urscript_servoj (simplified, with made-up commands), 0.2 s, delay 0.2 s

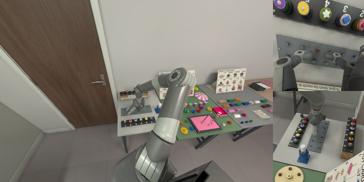R joints 68 48 50 112 -66 54 -76, 500 -230 40, -1 1 -100, 26 97 1, 30, tips 0 -28 158, 30 125 157, 0 25 160, -30 122 160. Torso joints 748. Camera 11 111 825, 64 -41 -66, -54 -84 0
servoj([1.1840, 0.8422, 0.8782, 1.9618, -1.1573, 0.9412, -1.3347])
rq_move(205)
set_thumb([0.000, -0.028, 0.158])
set_index([0.030, 0.125, 0.157])
set_middle([0.000, 0.025, 0.160])
set_ring([-0.030, 0.122, 0.160])
set_torso([0.748])

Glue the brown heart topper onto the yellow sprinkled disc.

servoj([1.1601, 0.8594, 0.8443, 1.9670, -1.1863, 0.9043, -1.2914])
rq_move(223)
set_thumb([0.000, -0.023, 0.158])
set_index([0.030, 0.125, 0.156])
set_middle([0.000, 0.020, 0.160])
set_ring([-0.030, 0.125, 0.156])
